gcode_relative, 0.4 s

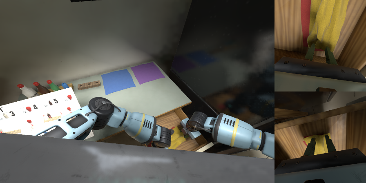R 375 -289 704, 0 0 -100, -88 -48 0, 34. L 276 -103 705, 0 -1 -100, -88 -47 1, 34. Base. Head 5 50. Camera 129 7 1406, 64 6 -77, 9 -100 0

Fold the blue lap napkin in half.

T1 G91 G1 X-0.2 Y0.3 Z52.6
T2 G91 G1 X-0.4 Y0.4 Z52.1
